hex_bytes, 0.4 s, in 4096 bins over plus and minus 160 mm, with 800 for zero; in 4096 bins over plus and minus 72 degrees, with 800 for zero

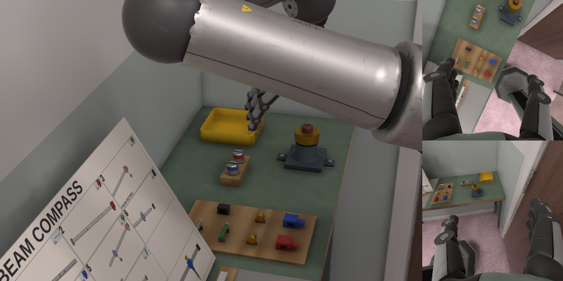R 590 479 1298, -80 49 34, 37 -3 93, 126, tips 0 -75 145, 23 74 147, 0 74 147, -23 74 147. L 129 520 1054, -1 94 35, 100 -2 8, 126, tips 0 76 145, 23 -74 147, 0 -74 147, -23 -74 147. Base. Camera 778, -1 48 88, 100 2 0

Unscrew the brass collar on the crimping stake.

7FE81E8258028008020008008008008008008008008008008008008008207F181F7FE7FB7FF0008008008008008008008008008008008008008007FE800
